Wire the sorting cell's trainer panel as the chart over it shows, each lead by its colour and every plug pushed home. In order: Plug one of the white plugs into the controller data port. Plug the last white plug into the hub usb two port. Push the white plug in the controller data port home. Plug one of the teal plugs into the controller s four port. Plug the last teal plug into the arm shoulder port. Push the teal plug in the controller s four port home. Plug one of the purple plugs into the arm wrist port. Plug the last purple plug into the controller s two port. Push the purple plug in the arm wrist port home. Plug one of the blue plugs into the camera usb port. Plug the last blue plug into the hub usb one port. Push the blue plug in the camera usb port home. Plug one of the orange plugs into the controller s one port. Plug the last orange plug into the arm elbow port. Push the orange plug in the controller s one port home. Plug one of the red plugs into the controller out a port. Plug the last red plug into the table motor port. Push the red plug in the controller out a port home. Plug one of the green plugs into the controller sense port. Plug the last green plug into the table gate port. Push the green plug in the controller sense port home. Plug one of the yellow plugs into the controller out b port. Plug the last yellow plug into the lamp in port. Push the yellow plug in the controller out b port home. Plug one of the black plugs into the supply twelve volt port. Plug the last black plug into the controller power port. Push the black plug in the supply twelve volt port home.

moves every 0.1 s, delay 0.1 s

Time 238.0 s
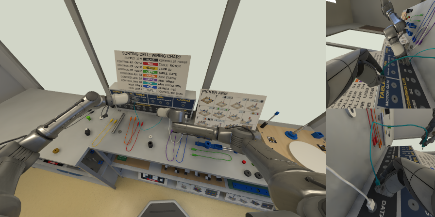C544 R498658400511567573401498517008t516533635i517567636m507548570r489545563e587608310 L451618392543559569412542519000t517460634i518440635m507451568r489453560e368596285

Rt501502500i500499500m499500504r500499506 Lt505468485
R501501497 Lt505468485
R501502496500501501500t501504500i500498500m499499506r500499504 Lt505468485
Rt501506500i500495500r500499502 Lt505468485
Ri500495500m500500504 Lt505468485
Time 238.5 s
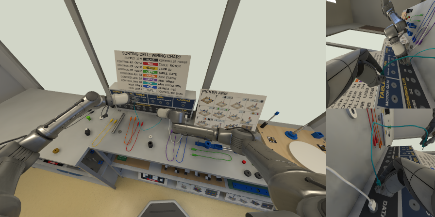C544 R498659399511567573402497517004t516536635i517566636m506547579r489544571e587610309 L451618392543559569412542519000t517460634i518440635m507451568r489453560e368596285

Rt501505500i500494500 Lt505468485
Rt500501500i500494500 Lt505468485
Rt501509497i502491497m500500499 Lt505468485
Rt502522491i504479490m500500497r500500497 Lt505468485
Rt504534484i506470483m500500496 Lt505468485i506531484
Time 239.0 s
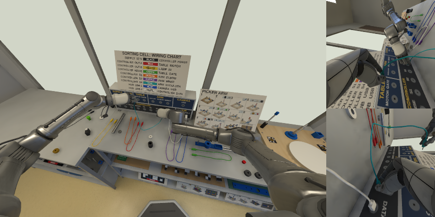C544 R498659399511567573402497517000t517539635i517561636m507547580r489543571e587610309 L451619392543559569412542519000t517460634i518440635m507451568r489453560e368596286

R501499499501499500500t504533484i506469483r500500497 Lt505468485
R502499501501497500500t504532485i506469484m500500497r500500497 Lt505468485
R503499503500496500500t504532485m500500497r500500497 Lt505468485
R504498505500494500500t504532485m500500497r500500497 Lt505468485
R504499507500494500500t504532485m500500497r500501497 Lt505468485
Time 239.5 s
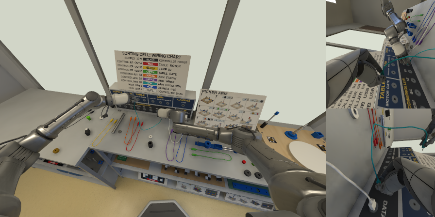C544 R498659400508567574401497513000t517541634i518561635m507548574r489543566e588608310 L451618392543559569412542519000t517460634i517440635m507451568r489453560e368596286

R505499508500495500500t504532485m500500497r500501497 Lt505468485
R504499508501496500500t504532485m500500497r500501497 Lt505468485
R504499508501496500500t504531485m500500497 Lt505468485
R504499507500496500500t504531485m500500497r500501498 Lt505468485
R504499505500496500500t504531485m500501498 Lt505468485
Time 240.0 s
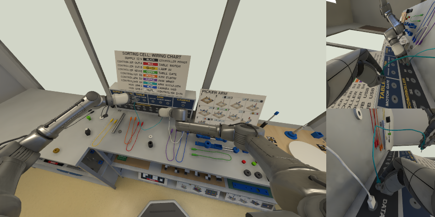C544 R499659402501567574400497504000t517541634i518562635m507548570r489545562e590604313 L451618392543559569412542519000t517460634i517440635m507451568r489453560e369596286

R503499506t503530485m500501498r500502499 Lt505468485
R502499506501500499500t503529486 Lt505468485
R502499506501503499500t503529486 Lt505468485
R501499504500505500500t503529487i506467483 Lt505468485
R500499503500505500500t502519492i504478490 Lt505468485
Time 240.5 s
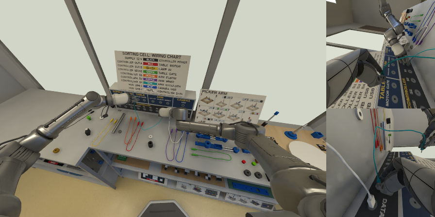C544 R499659402501567574400497504000t517542633i518562636m507549567r489547560e590603314 L451618392543559569412542519000t517460634i517440635m507451568r489453560e368596286

Rt501505498i501495498 Lt505468485
R501500502t500500499i498501500 Lt505468485
Rt500499500i493501500 Lt505468485
Rt500499500 Lt505468485
Rt500499500i499500499 Lt505468485
Rt499496500i498503499 Lt505468485
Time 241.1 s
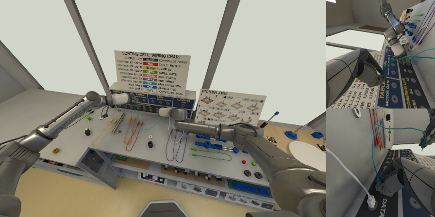C544 R499659402504567574400497508000t517541633i519565636m507549567r489547560e589605312 L451618392543559569412542519000t517460634i517440635m507451568r489453560e368596286

Rt499491501i498507499m500499505r500498504 Lt505468485
Rt498486501i498510499m500499504r500497507 Lt505468485
Rt497484502i499506500m500499508r500497507 Lt505468485
Rt497484502m500500505r500499506 Lt505468485
Rt497485502m500501505r500500504 Lt505468485
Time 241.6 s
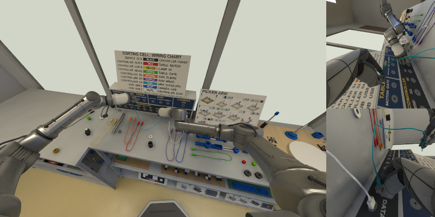C544 R499659402504567574400497507010t516534632i516574635m507548572r489544567e589605312 L451618392543559569412542519000t517460634i517440635m507451568r489453560e369596286

R503499501501502500500t497486502i500499500m500500502 Lt505468485
R501499499500507500500t498487502m500500502 Lt505468485
R500499498500509500500t498488502i500499500m500500502r500500501 Lt505468485
R500499499500507500500m500500502 Lt505468485
Rt499497501m500500502 Lt505468485
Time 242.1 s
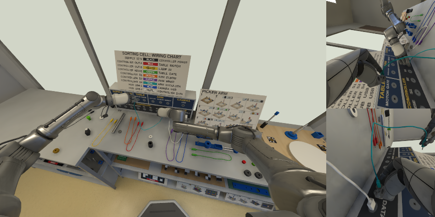C544 R498659401509567573401497515023t514521635i516574635m507547577r489544571e588608310 L451619392543559569412542519000t517460634i517440635m507451568r489453560e368596286

Rt501503500m500500502 Lt505468485
Rt501506500 Lt505468485
R501499499t501507499 Lt505468485
R500499498t501506499 Lt505468485
R500496495500499500500t501504499 Lt505468485
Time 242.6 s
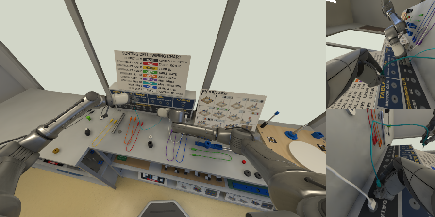C544 R498659401511567573402497518021t514524635i516574635m507547580r489544571e587609310 L451618392543559569412542519000t517460634i517440635m507451568r489453560e368596285

R499491492 Lt505468485
R498485488499499500500e508488506 L502499499t505468485
R498478484499498500500t500501500 L504499498t505468485
R500470483499498500500 L508501498t505468485
R503463483 L513503497t505468485
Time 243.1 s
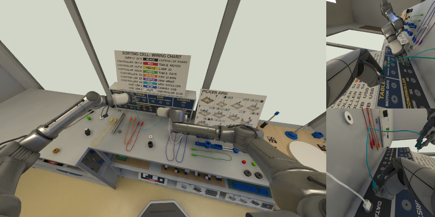C544 R497653396510568573401497516017t515527634i516574635m507547580r489544571e591605311 L451618392543559569412543519000t517460634i517440635m507451568r489453560e368596286

R507455485499500500500 L519505496t505468485
R509451486 L523506495t505468485
R510451488 L529508494t505468485
R509454489 L534510494t505468485
R508461490 L536512496t505468485e515505513
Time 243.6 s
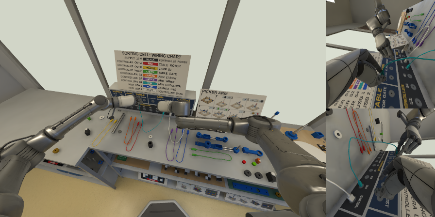C544 R500631389509568572401497515016t515528634i516574635m507547580r489544571e600592314 L461622390543559569412542519000t517460634i517440635m507451568r489453560e371598288

R506470492 L532513500t505468485e517505514
R504481495 L524514507t505468485e520509514
R502490498 L515514513t505468485e521511513
R501495499 L508513516t505468485
L505511516t505468485
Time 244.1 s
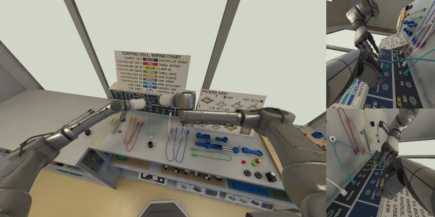C544 R502619386509569572401497515016t515528634i516574635m507547580r489544571e604583316 L475629393543559569412542519000t517460634i517440635m507451568r489453560e379602294

L503508512t504468485
L502505507t504468485
Lt504468485
Lt504468485
Lt504468485
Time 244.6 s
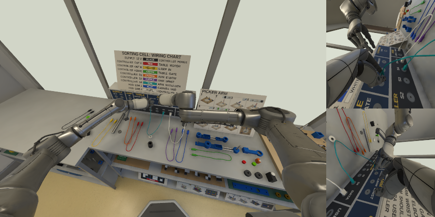C544 R503618386509569572401498515016t515528634i516574635m507547580r489544571e604583316 L476634398543559569412542519000t517460634i517440635m507451568r489453560e386605297

L501499499t504468485
Lt504468485
L500499500t504468485
L499500504501501500500t504468485
L499501508t504468485
L501501508t504468485
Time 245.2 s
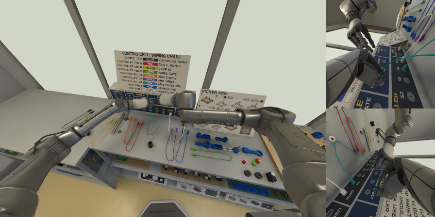C544 R503618386509569572401498515016t515528634i516574635m507547580r489544571e604583316 L476634399543558569412542520000t517460634i517440635m507451568r489453560e387605297

L501499507t504468485
L502498505t504468485
L501498504t504468485
L500498505t504468485
L500499506t504468485
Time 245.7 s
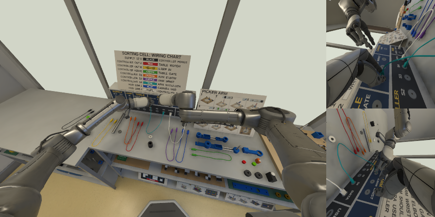C544 R503618386509569572401498515016t515528634i516574635m507547580r489544571e605583316 L477634403544558568412542520000t517460634i517440635m507451568r489453560e390606300

Lt504468485
Lt504468485
Lt504468485
Lt504468485
L500499503501501500500t504468485
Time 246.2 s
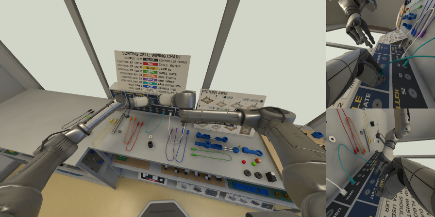C544 R503618386509569572401498515016t515528634i516574635m507547580r489544571e604583316 L477635404544558568412542521000t517460634i517440635m507451568r489453560e391606300

L500499506503504500500t504468485i506532483
L500499508504507500500t504468485
L500500508504507499500t504468485i506532483
L501500508503505499500t504469485
L501499508502503500500t504469485
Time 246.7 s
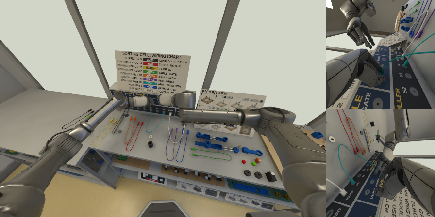C544 R503618386509569572401498515016t515528634i516574635m507547580r489544571e605583317 L477635405550555567414542529000t517459634i518439636m507451568r489453560e395607302

L501498508502503500500t503470486
L501498506502503500500t503470486
L502499505502502500500t503470486i506534482
L502498506501499500500t503471486
L503498506499497500500t503471486
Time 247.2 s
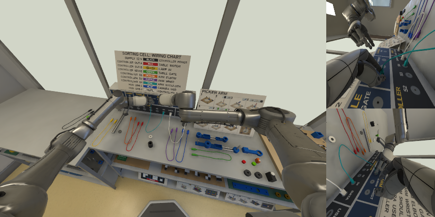C544 R503618386509569572401498515016t515528634i516574635m507547580r489544571e605583317 L477635406554553565416542536000t517458633i518438636m507451568r489453560e398607304

L503498504499496501500t503471486
L502498502499496501500t502479491i504525489e496496501
L502498502500497500500t501494498i501508498
Lt500500499i500499500
Lt500501500
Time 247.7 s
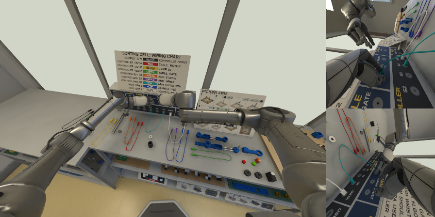C544 R503618386509569572401498515016t515528634i516574635m507547580r489544571e605583317 L477635406550555567414542530000t517459633i518438636m507451568r489453560e395607303

Li500499499
hold
Lt500503500i500497499
Lt499509501i499493500m500500502r500502503
Lt498515501i499490500m500501508r500501505
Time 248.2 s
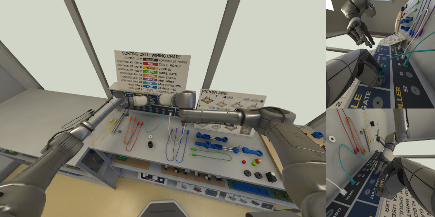C544 R503618386509569572401498515016t515528634i516574635m507547580r489544571e605583316 L477635406550555567414542530001t517460633i518434635m507451568r489453560e396607303

Lt497517502i499493500m500501505r500501506
Lt497517502i499498500m500503505r500501506
Lt497516502m500501504r500501505
L499500501500498501500t497516502m500501504r500502504
L500499499498494501500t497515502
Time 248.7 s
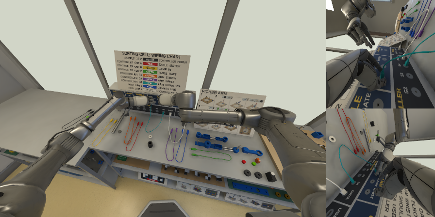C544 R503618386509569572401497515016t515528634i516574635m507547580r489544571e604583317 L477634406550555567414542530012t516469633i516426636m507454575r489455569e395607303

L500499497496491501500t497514502m500500502
L500498497m500499502
Lt499504501
L501498498t501492500m500499502
Lt502489500
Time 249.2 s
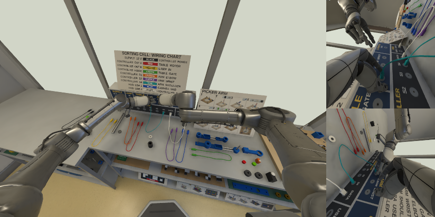C544 R503618386509569572401498515016t515528634i516574635m507547580r489544571e604583316 L477634405544558569412542521028t513484635i516427636m507454579r489457571e391605301

Lt502490499
Lt501494499
L500499498
hold
hold
L500498498
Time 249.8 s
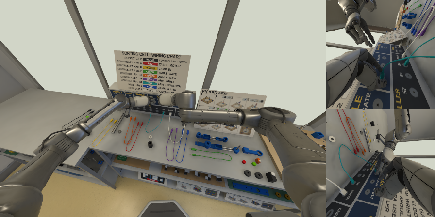C544 R503618386509569572401498515016t515528634i516574635m507547580r489544571e604583316 L477634405544558569412542521016t515472634i516427636m507453580r489457571e391605301

L498495496500499500500
L496492492
L494485485
L493479480499500500500
L492470477499499500500e473479493
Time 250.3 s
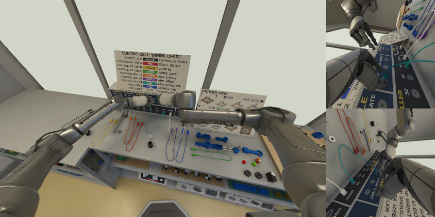C544 R503618386509569572401497515016t515528634i516574635m507547580r489544571e604583316 L475629400543558569411542520016t515472634i516427636m507453580r489457571e384602298

R501501498t500501500i500499500 L494465477498499500500t500501500i500499500e473473495
R504504496t500502500i500498500 L497467479495500500500e478470500
R506507493t501512497i502488497m500500498r500500498 L500474484491500500500e486472505
R510510490501501499500t500502500i500498500m499500500r500499500 L502483490486499501500e494475509
R512513488501502499500t500507498i500493498m500500499r500500499 L504491493483498502500
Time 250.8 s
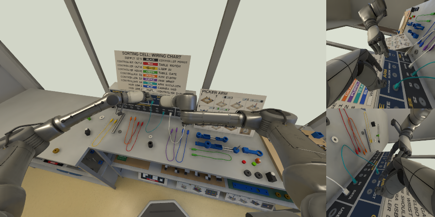C544 R504620384509569572401498515007t516534633i517567634m507547579r489544570e606584315 L473616391542565563411543514017t515473634i516426636m507453580r489457571e374590297

R512515487t499495502i499505502m500500501r500500501 L505496494481498502500
R512516487500501500500t500503499i500497499 L505497494480499502500
R512515487501501499500t499496501i499504501 L505497495480499502500
R513515487501502499500e508509489 L505497495481498503500
R513515487 L504498496481498503500
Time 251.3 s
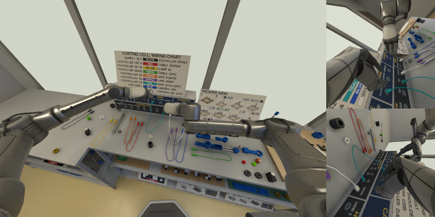C544 R510628378512567573402499517008t516533633i516568635m507547580r489544571e610591308 L474616388537584538409542497017t515473634i516426636m507453580r489457571e375580303

R513515487500502500500 L504497495481498502500
R512514487 L504498495480498502500
R512515487501501499500 L504498496480498502500
R512515487501501499500 L504499496481499503500e516488516
R512516487501502499500 L504499496481499503500
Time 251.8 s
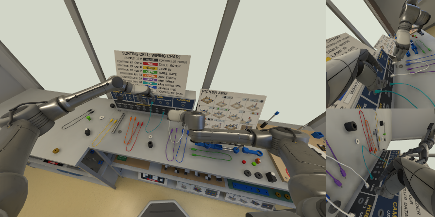C544 R517636372514567573402499520011t515531634i516570635m507547580r489544571e615596301 L476615385533594508408534480017t515473634i516426636m507453580r489457571e380574310

R511517488 L504498496481498502500
R510519489 L504499495482498502500
R508525492500501500500 L503499496484499502500
R505531494 L503500497486499502500
R502535496 L502500498489499502500
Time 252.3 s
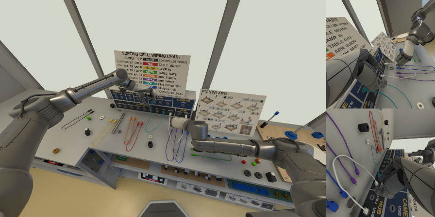C544 R522647367516566573403500522011t515531634i516570635m507547580r489544571e618602292 L478615382529593479408522469017t515473634i516426636m507453580r489457571e387570316

R500535498 L501500497491499501500
R499528499 L501499497493499501500
R500518499 L500499498495500501500
R500508499
hold
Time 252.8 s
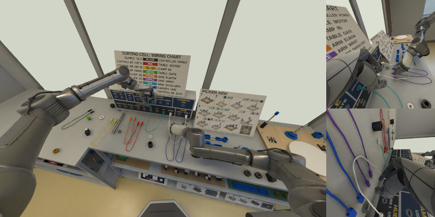C544 R522662366517566573403500522011t515531634i516570635m507547580r489544571e614613285 L478616381528590466408515465017t515473634i516426636m507453580r489457571e392569319

hold
R500499499
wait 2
R501504501e498500503
R502509503e496502502
R502513505501501499500e494506500
R503515505
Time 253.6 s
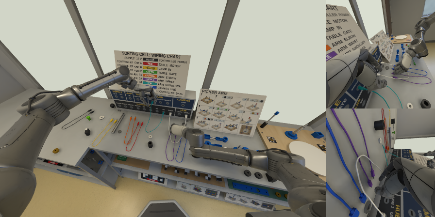C544 R523664367517566573403500522011t515531634i516570635m507547580r489544571e614613286 L478615381527590466407515465017t515473634i516426636m507453580r489457571e392569319

R502515504
R501513502
R500510500
R500507500
hold
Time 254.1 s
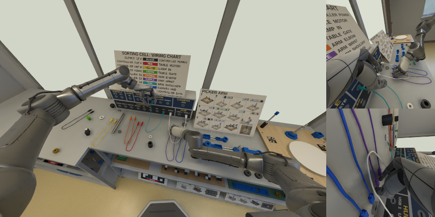C544 R524671369518566573403500523011t515531634i516570635m507547580r489544571e611617284 L478615381527590466407515465017t515473634i516426636m507453580r489457571e392569319

L500499499
hold
Rt500501500i500500501
Rt500504500i500497500
hold
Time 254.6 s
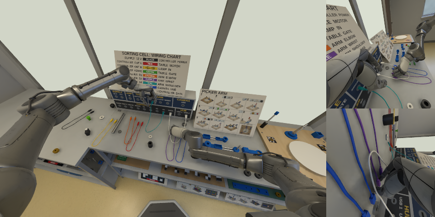C544 R524672370517565574403500523011t515531634i516569635m507547580r489544571e611617284 L478615381527590466407515465017t515473634i516426636m507453580r489457571e392569319

Rt501504500i501495500
Rt501504500
Ri501495500
Rt501504501i501494500
Ri501493499
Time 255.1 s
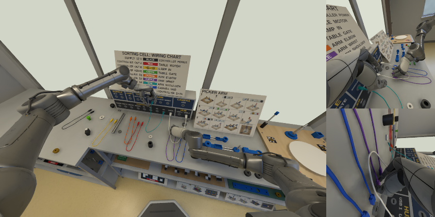C544 R523672370517565574403500523004t516536634i517566636m507547580r489544571e611617284 L478615381528590466407515465017t515473634i516426636m507453580r489457571e392569319

Rt501505500i501492499
hold
Rt501514495i502486495m500500499r500500499
Rt503526489i505475489m500500496r500500497
Rt504535483i507466482
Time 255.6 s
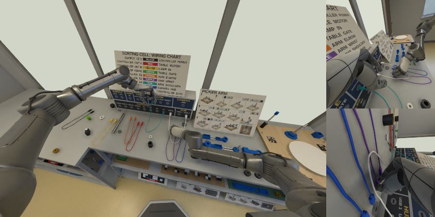C544 R523671370518565574403500523000t517539635i517562636m507547580r489544571e611617284 L478615381528590466407515465017t515473634i516426636m507453580r489457571e392569319

Rt504534484m500500497r500500497
Rt504533484m500500497r500500497
Rt504533484m500500497r500500497
Rt504533484m500500497r500501497
R501501499t504533484m500500497r500501497
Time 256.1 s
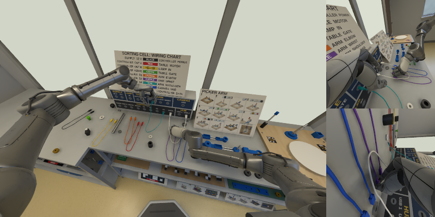C544 R523671370518565574403500523000t517541634i517561636m507548574r489544566e611617284 L478615381528590466407515465017t515473634i516426636m507453580r489457571e392569319

R500495499t504533484m500500497r500501497
R500487499t504533484m500500497r500501497
R499473500t503530487i506469485m500500497
R499461499501499501500t502522491i504477490m500500497r500501498
R499452499503498501500t501517494i503482493m500501497r500501498
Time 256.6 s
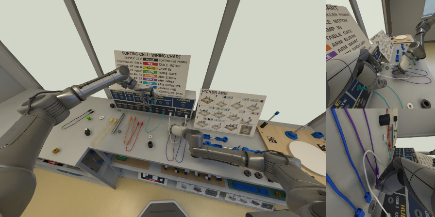C544 R523666370518565574403500523000t517541634i517561636m507548570r489545561e613614285 L478615381527590466407515465017t515473634i516426636m507453580r489457571e392569319

R499447498504496501500t501515494i502483493r500501499
R500444498506494500500t502519493i502479491m500501500e516468513
R501443498507494500500t502523491i504476490e517467511
R500443498508493501500t503527489i504474488e516468509 L501500498499499500500
R499443498508493501500t504529487i503471485e515469508 L502501498497499500500
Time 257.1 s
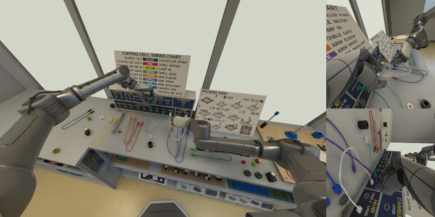C544 R523639369511559580401498516000t517540634i520561636m507549567r489546560e621600291 L478615381528590466407515465017t515473634i516426636m507453580r489457571e392569319

R499443498508493501500t504532485i505468483e513468507 L503502497496500500500
R498443498508493501500t505534484i507467482e512467507 L504502497494500501500
R498443499509493501500t505534484 L505503497493499501500
R498443499509493501500t504531486i505470485 L506503497493499501500
R498443499508493500500t504532485i506469484 L505503497493499501500
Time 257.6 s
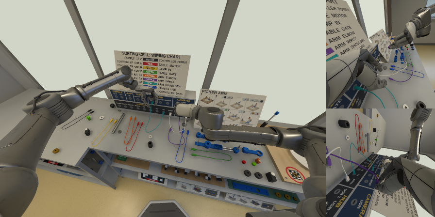C544 R522609369499547588400494502000t517540634i517560636m507549568r489546560e628583294 L480617380527587459408511463017t515473634i516426636m507453580r489457571e395570321

R498442498508493500500t503525490i504475489 L505503496493499501500
R497442499509493501500t502517494i502483493m500500499r500501499 L505504496493499501500
R497443499509492501500t502518494i502482493 L505504497493500501500
R498443499508492501500t502516495i502484494 L505503497493500501500e515500506
R498443499508493501500r500500501 L507503496494499500500e513500506
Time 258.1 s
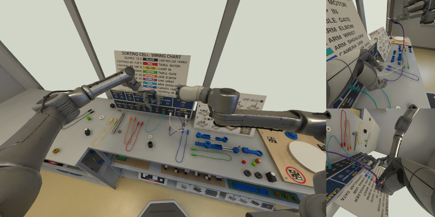C544 R520579369487533594401494488000t517540634i517561636m507549567r489547559e633565295 L483619378526581448408505461017t515473634i516426636m507453580r489457571e400571323

R495443499508493501500t503517494m500500501 L510504495495499500500
R492443499509493501500t503517494 L513506494496500501500
R489444499509493501500t502517494 L519508493
R487445499508493501500 L524509492499500500500
R486445500508493501500 L528509490
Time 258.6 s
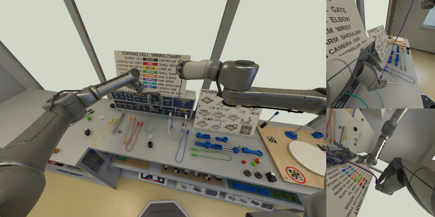C544 R516547370474517595404496474000t517540635i518561636m507549568r489547560e633544296 L491622376526577441408500460017t515473634i516426636m507453580r489457571e407573325

R485446500508493501500 L528508490
R485447499508493501500t503517494 L527508490
R486451499508494500500t503517494 L524508491e515504503
R489462499506495500500t503520493i503480492r500499500 L519506492
R493474498504496501500t503517494i502483493 L512503495
